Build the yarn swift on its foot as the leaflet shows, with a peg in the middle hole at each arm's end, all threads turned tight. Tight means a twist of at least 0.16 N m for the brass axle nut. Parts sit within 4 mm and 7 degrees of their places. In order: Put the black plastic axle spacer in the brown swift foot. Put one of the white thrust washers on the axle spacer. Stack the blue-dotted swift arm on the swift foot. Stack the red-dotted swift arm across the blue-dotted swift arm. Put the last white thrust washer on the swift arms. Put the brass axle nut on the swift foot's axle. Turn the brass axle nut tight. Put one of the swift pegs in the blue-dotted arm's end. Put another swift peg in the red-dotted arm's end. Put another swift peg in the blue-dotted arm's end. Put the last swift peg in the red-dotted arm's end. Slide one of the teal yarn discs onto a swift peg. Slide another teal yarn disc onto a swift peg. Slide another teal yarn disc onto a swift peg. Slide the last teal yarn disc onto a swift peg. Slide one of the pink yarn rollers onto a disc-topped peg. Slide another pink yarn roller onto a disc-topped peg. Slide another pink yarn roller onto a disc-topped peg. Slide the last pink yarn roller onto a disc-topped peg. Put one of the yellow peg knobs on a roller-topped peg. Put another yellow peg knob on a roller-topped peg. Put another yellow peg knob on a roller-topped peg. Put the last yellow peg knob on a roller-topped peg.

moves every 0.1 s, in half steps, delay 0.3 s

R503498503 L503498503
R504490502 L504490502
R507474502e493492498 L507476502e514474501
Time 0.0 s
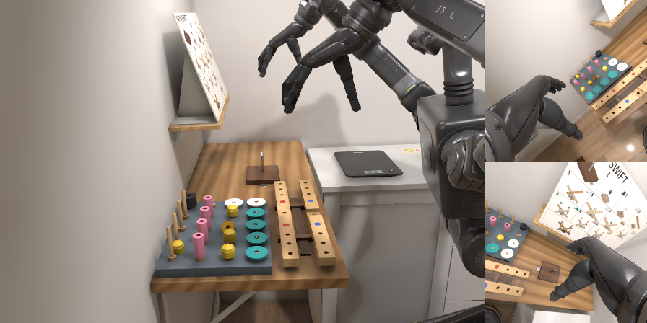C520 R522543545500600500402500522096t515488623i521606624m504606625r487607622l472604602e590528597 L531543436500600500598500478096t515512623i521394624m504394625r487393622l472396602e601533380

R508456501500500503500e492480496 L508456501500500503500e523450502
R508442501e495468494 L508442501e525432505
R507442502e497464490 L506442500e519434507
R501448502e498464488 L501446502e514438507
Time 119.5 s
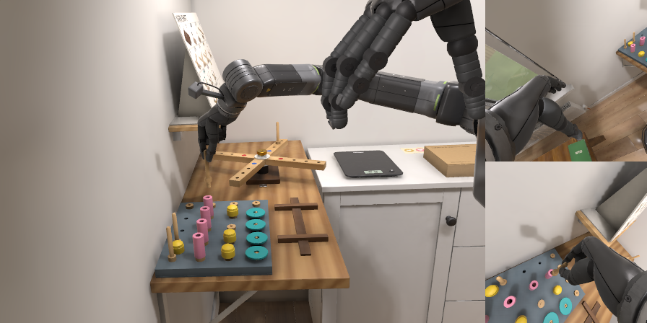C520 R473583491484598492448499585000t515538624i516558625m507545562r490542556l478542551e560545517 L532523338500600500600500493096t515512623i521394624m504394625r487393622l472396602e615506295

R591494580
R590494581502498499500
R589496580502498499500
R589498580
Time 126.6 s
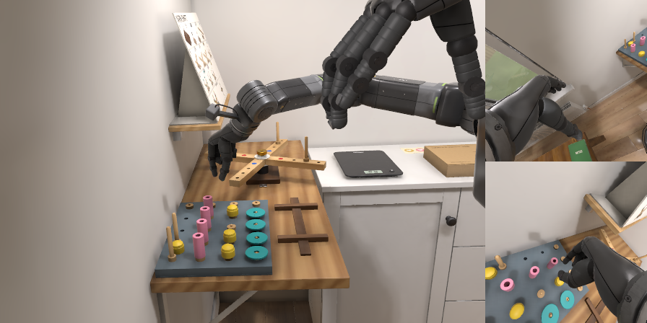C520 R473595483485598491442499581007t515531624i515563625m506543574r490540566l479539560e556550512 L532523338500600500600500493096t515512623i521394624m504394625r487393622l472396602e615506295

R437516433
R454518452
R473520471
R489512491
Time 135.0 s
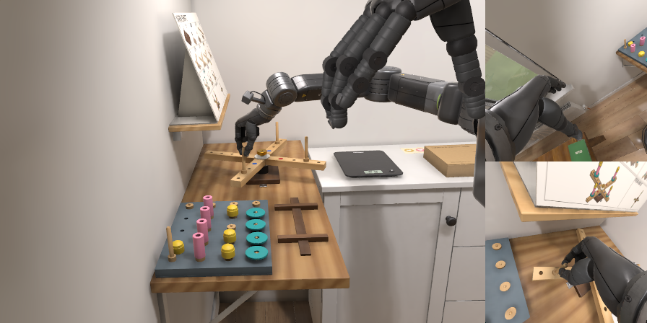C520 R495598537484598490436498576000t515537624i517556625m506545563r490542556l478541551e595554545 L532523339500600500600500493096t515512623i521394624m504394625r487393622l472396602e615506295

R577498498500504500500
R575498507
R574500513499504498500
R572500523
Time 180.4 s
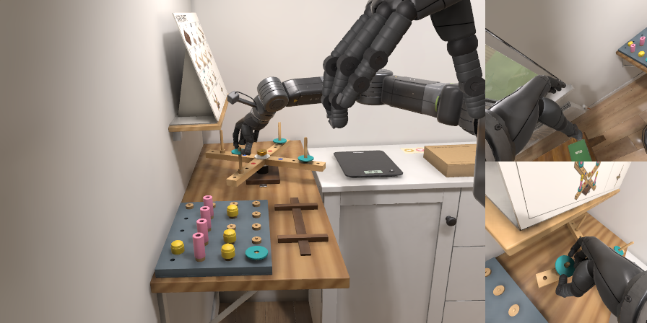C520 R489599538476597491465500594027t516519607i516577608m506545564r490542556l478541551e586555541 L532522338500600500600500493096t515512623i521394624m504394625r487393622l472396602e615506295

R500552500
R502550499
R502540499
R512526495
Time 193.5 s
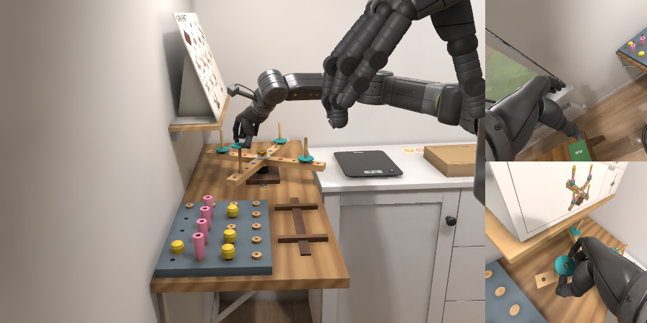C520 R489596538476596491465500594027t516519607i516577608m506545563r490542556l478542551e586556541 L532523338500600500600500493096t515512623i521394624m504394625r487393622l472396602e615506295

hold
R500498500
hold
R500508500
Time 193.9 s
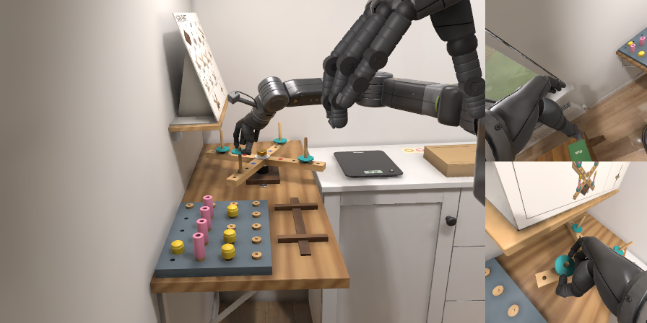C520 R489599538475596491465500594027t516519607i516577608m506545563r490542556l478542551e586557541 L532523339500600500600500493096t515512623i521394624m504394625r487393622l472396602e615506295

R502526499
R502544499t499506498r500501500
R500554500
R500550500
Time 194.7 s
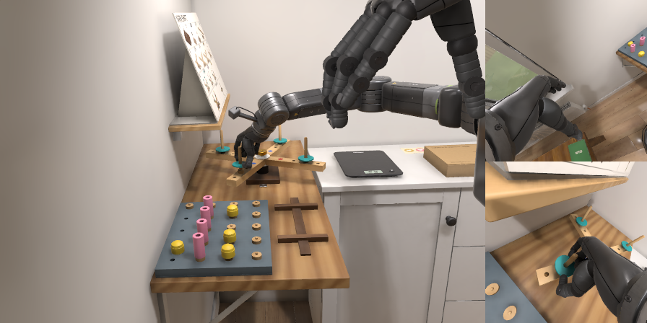C520 R489611538476596491465500594027t516519607i516577608m506545563r490543556l478542551e586561541 L532523339500600500600500493096t515512623i521394624m504394625r487393622l472396602e615506295

R500494500t499498501i499502501
R500494500t499497501i499503502
R500494500t499494506i499505506m500499504r500498503l500499503
R502484499m500499506r500497504
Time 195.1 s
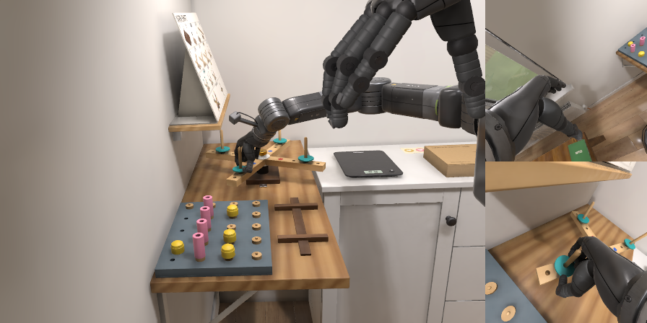C520 R489612538475596491465500594029t516518607i516578608m506545563r490543556l478542551e586561541 L532522338500600500600500493096t515512623i521394624m504394625r487393622l472396602e615506295

R502466499t500496504i500502503m500500507r500498506l501498506
R500442500m500500506l501499503
R500424500m500500505
R502424499m500500504r500500502l500500502
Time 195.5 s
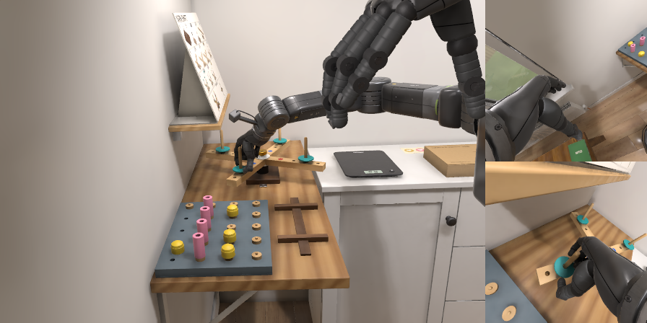C520 R489611538475596491465500594036t515512612i515583614m506544567r490540559l478541553e586561541 L532523339500600500600500493096t515512623i521394624m504394625r487393622l472396602e615506295

R502432499m500500502r500500502l500500503
R502452499m500500501r500500502l500500502
R500476500r500500502l500500502
hold
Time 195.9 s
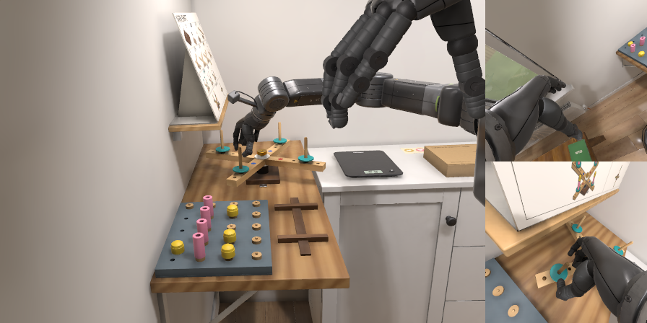C520 R489597538475596491465500594037t515511613i515583614m506544574r490540563l478540557e586557541 L532523338500600500600500493096t515512623i521394624m504394625r487393622l472396602e615506295

Rl501500501
hold
hold
Rt500498503i500503504m500500505
Rt501492508i502511509m499505523
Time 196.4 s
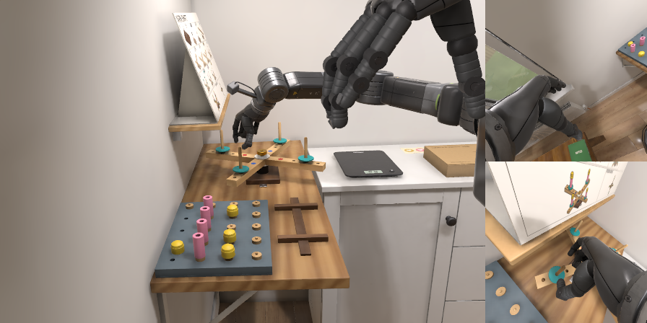C520 R489593538475596491465500594037t515511613i515583614m506544574r490540566l479539559e586555541 L532523339500600500600500493096t515512623i521394624m504394625r487393622l472396602e615506295

Rt501484510i505518510m499528544
Rt501482507i505515506m500552543
Rt499486503i506510502m501555527
Rt501493501i505505500m502538508
Rt499497500m501517500
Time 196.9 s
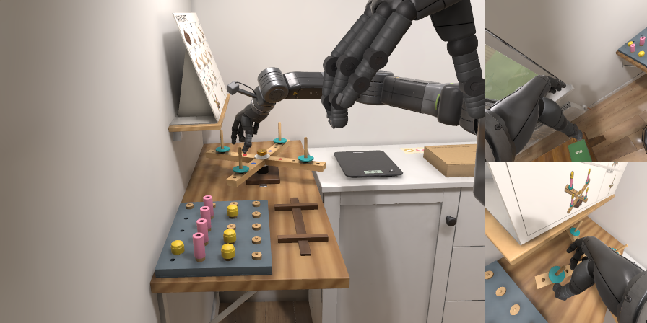C520 R489593538475596491465500594074t516496623i519601624m505568618r490540566l479540559e586555541 L532523338500600500600500493096t515512623i521394624m504394625r487393622l472396602e615506295

hold
R502494499t499506501i500497501m500498499
R505476488t500512501i500492501m500492500
R511460472t500514501i500488501m500488500e499478498
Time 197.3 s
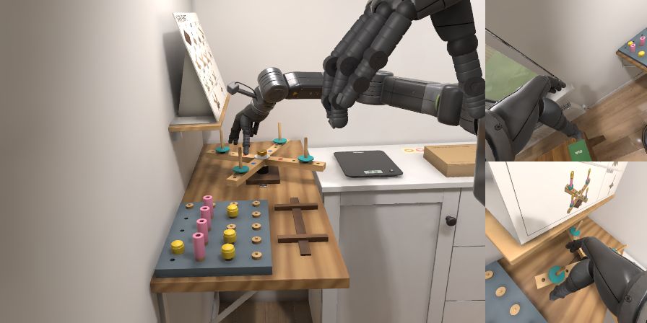C520 R489593538475596491465500594096t516488623i524606624m506606626r490540566l479540559e586555541 L532523338500600500600500493096t515512623i521394624m504394625r487393622l472396602e615506295

R516464439m500488500
R517482409502498499500i500495498m500488500
R506506390502494496500t500503498i500494499m500488500
R488522387505490493500t500508499i500490499m500488500
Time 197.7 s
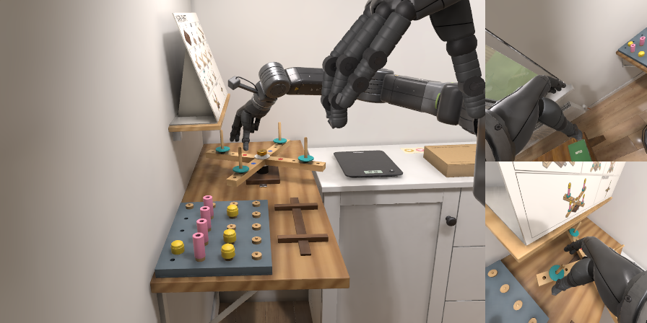C520 R491588533475596491465500594076t515503626i524593627m506594625r490540566l479540559e586552541 L532523339500600500600500493096t515512623i521394624m504394625r487393622l472396602e615506295

R465536394505484490500t500512500i500488500m500488500
R447540401507478486500t500512500i500488500m500488500
R432542414505476485500t500511500i500488500m500489500
R424544423507476486500t500510500i500490500m500495500
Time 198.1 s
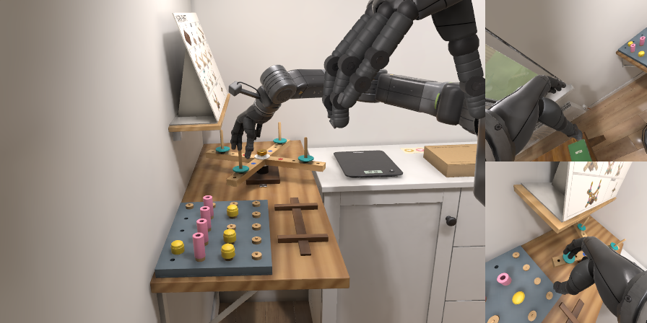C520 R491590514478597492461499592060t515508624i524585625m506581625r490540566l479540559e580552537 L532522338500600500600500493096t515512623i521394624m504394625r487393622l472396602e615506295

R424544441507480489500t500504500i500495500m500497500
R431540456505484493500t500502500i500497500
R450534475502492496500t500499500i500499500
R468528488500496497500t500504499i500497499m500497499r500500499l500500499
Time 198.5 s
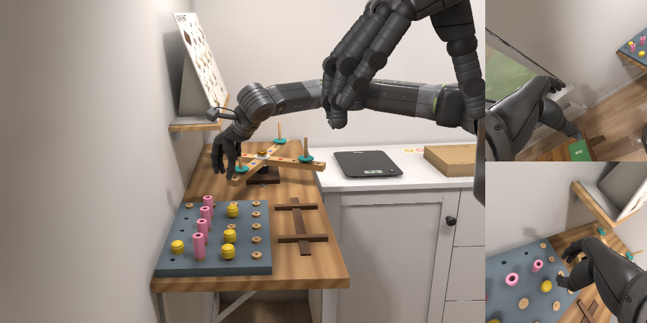C520 R477599497489599494447500585034t515522624i524571625m506570625r490540566l479540559e565554524 L532523338500600500600500493096t515512623i521394624m504394625r487393622l472396602e615506295

R486514499502498499500t500502500i500499500m500499500r500500501l500499500
R497504503t500502500m500499500r500500501
Rt500505499i500498500m500498499r500500499l500500499
Rt500501500i500501500m500501500r500501500l501500500
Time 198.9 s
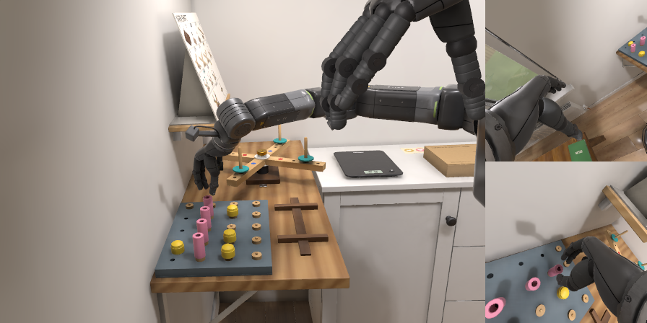C520 R468606492494600495442500582029t515524624i524568625m506568625r490540565l479539559e556557512 L531523338500600500600500493096t515512623i521394624m504394625r487393622l472396602e615506295

Ri500501500
Rt500498501r500500501l500500501
hold
hold
R503498503
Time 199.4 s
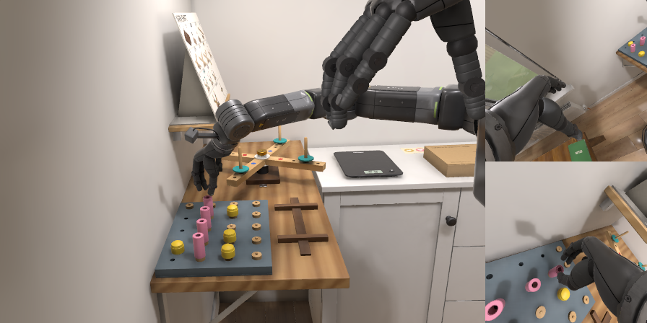C520 R468606492493600495442500581028t515526624i524569625m506568625r490541566l479539559e556557512 L532523338500600500600500493096t515512623i521394624m504394625r487393622l472396602e615506295

hold
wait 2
R502516499
R503534497498500501500
R503542497
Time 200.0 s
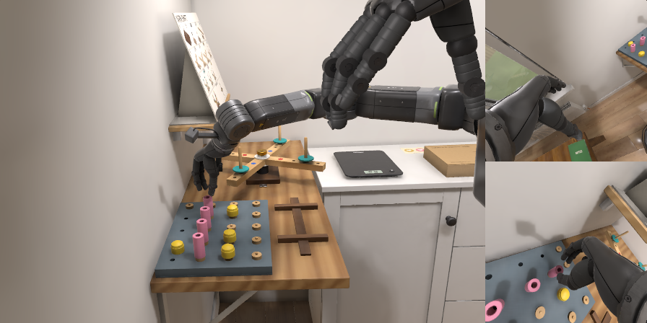C520 R468606493493600495442500581029t515525625i524569625m506569625r490540566l478539560e556557512 L532523338500600500600500493096t515512623i521394624m504394625r487393622l472396602e615506295

R503532500t500504500i500498500m500498500
R503520500t500506500i500496500m500496500
R503510500i500496500m500495500
Rt500505500i500496500m500495500
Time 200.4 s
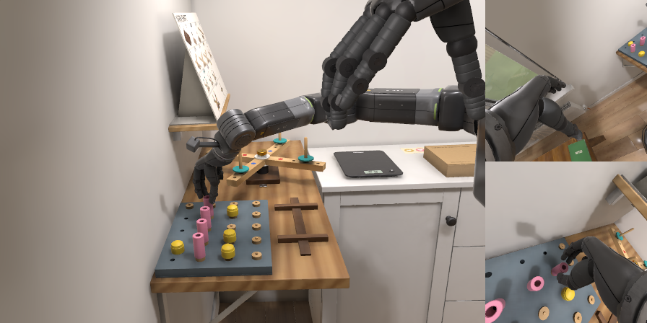C520 R468613492493600495442500581028t515526625i524569625m506568625r490540566l478539560e556560512 L531523338500600500600500493096t515512623i521394624m504394625r487393622l472396602e615506295

R501500502t500505500i500496500m500495500
Rt500500499i500496500m500501500
Rt500505498i500499499m500499499
Rt501511497i499498499m500496498r500500498l500500498
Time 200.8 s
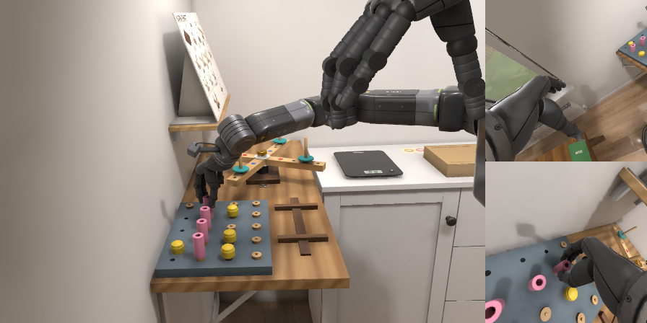C520 R468615492493600495442500581019t515530625i524564625m506564626r490540566l478539560e556561512 L532523338500600500600500493096t515512623i521394624m504394625r487393622l472396602e615506295

Rt501515496i499496498m500494498r500500497l501500497
Rt501510497i499496499m500495498r500500497
R504488502r500500497l501501497
R504470502i499495499m499494498r500500497
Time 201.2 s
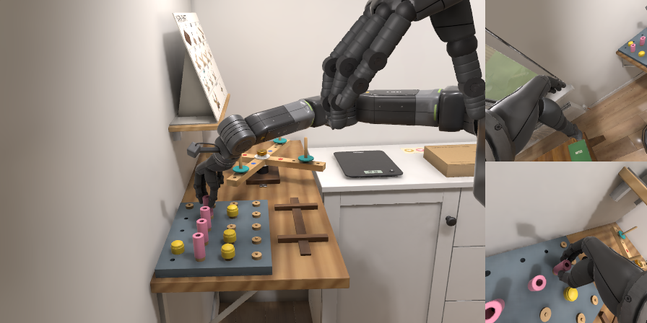C520 R468615492493600495442500581017t515532624i524564625m506564625r490540565l479539558e556561512 L532523338500600500600500493096t515512623i521394624m504394625r487393622l472396602e615506295

R518452511t500510497r500500497l501500498
R542446525500502500500r500500497l500500498
R569448544500504500500l500500498
R585454559500504500500t501512497i499494498r500501497l500500498
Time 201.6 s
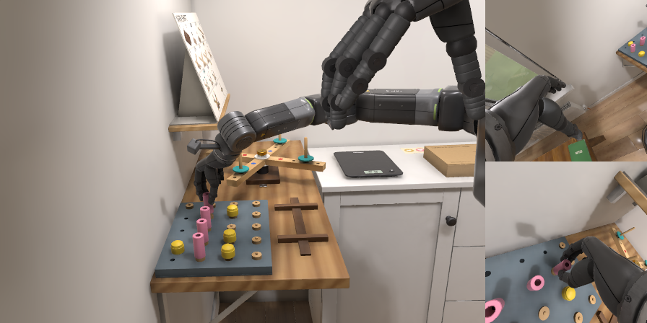C520 R469610493493600495442500581017t515532624i524564625m506564625r490540561l479540555e557559513 L531523338500600500600500493096t515512623i521394624m504394625r487393622l472396602e615506295

R591460573500504500500t501513496m500493497l500501498
R590466578500506500500i499493498r500501498
R588468582499508498500r500501498
R583470585499508498500l500501499
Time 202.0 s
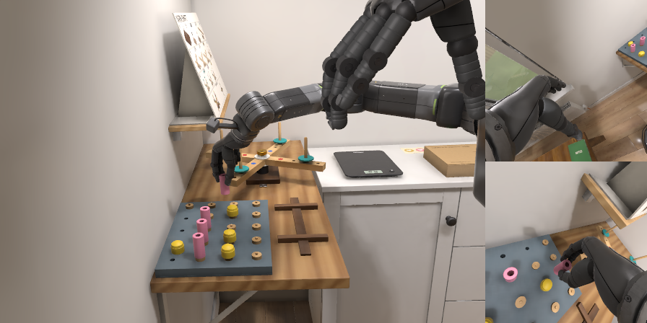C520 R481602501492600495444500583017t515532624i523564625m506564625r490540558l479540553e565556524 L532523338500600500600500493096t515512623i521394624m504394625r487393622l472396602e615506295

R579470590499506498500
R576474590502506499500r499502499
R573474592502508499500
R568474595500508500500
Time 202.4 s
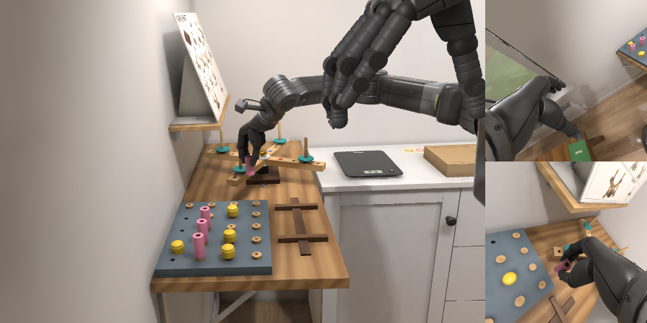C520 R500596520492600495448500586017t515532624i523564625m506563625r490541556l478541551e585554541 L532523338500600500600500493096t515512623i521394624m504394625r487393622l472396602e615506295

R563472599499508498500
R560472601499508498500
R554474604502508499500
R549474608502508499500
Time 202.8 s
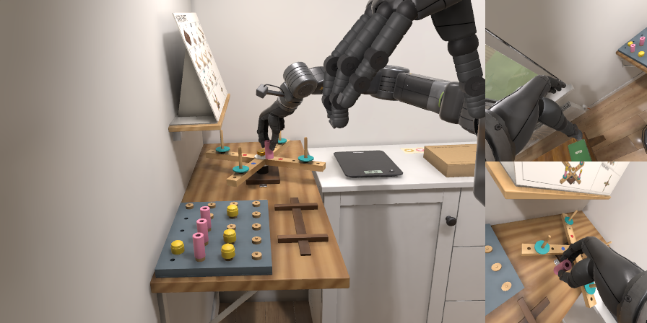C520 R512591536492600496452500588017t515532624i523564625m506563625r490543556l478542551e598554547 L532522338500600500600500493096t515512623i521394624m504394625r487393622l472396602e615506295

R542474608500508500500
R538474609500508500500
R531474613500508500500
R522474612502506499500
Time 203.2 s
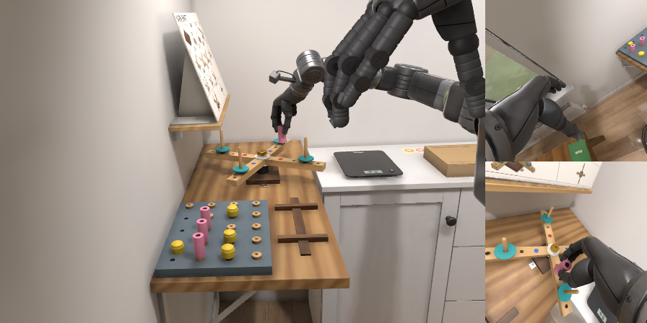C520 R524586560492600496457500590017t515532624i523564625m506563625r490543556l478542551e615555551 L532522339500600500600500493096t515512623i521394624m504394625r487393622l472396602e615506295

R513476615503506500500
R502478617501506502500
R488482610501506502500
R477486596e444480490 Le500502500
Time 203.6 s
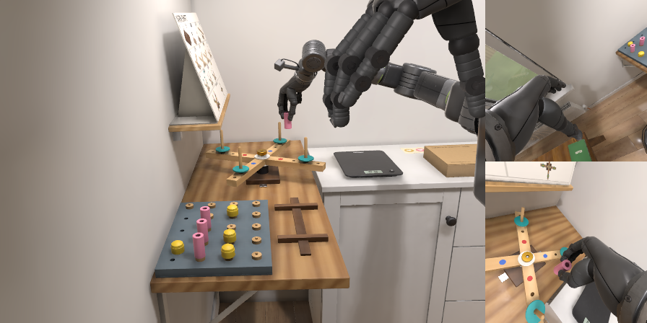C520 R529581580493600496461501592017t515532624i523564625m506563625r490543556l478542551e618555551 L532522339500600500600500493096t515512623i521394624m504394625r487393622l472396602e615506295

R473494573503504500500
R473502549
R480508525
hold
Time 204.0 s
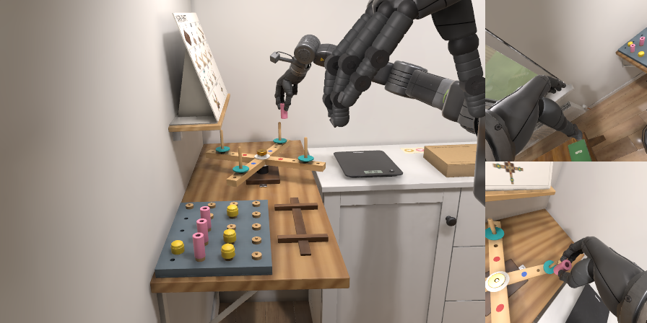C520 R526579602492600496464501593017t515532624i523564625m506563625r490543556l478542551e608552550 L532522339500600500600500493096t515512623i521394624m504394625r487393622l472396602e615506295

Rt500513496m500494498
hold
hold
hold
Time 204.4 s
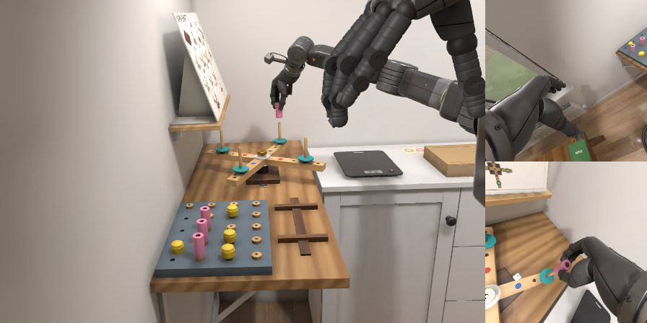C520 R524580606492600497465500594017t515532624i523564625m506563625r490543556l478542551e604551548 L532522339500600500600500493096t515512623i521394624m504394625r487393622l472396602e615506295

hold
R497498497
R496496495
hold
R499496496
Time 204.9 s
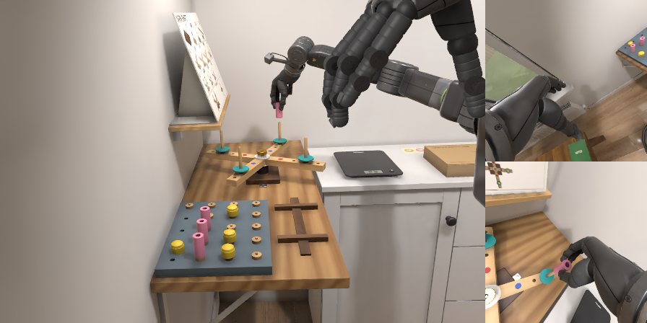C520 R524580606492600497465500594017t515532624i523564625m506564625r490543556l478542551e604551548 L532522339500600500600500493096t515512623i521394624m504394625r487393622l472396602e615506295

hold
hold
R502500496501500502500
R505504493504500502500
R505508493
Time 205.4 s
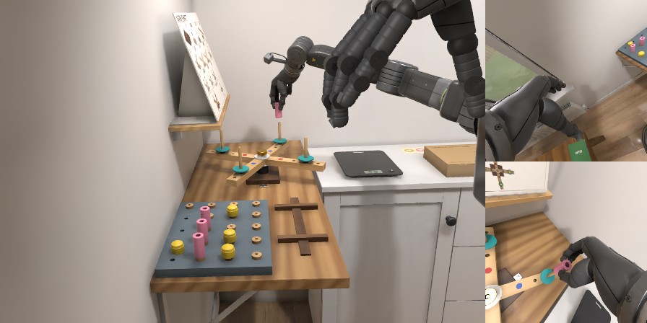C520 R523580605492600497465500594017t515532624i523564625m506564625r490543556l478542551e604551548 L532522339500600500600500493096t515512623i521394624m504394625r487393622l472396602e615506295

R502512496
R500520497
R499526498
R499530498
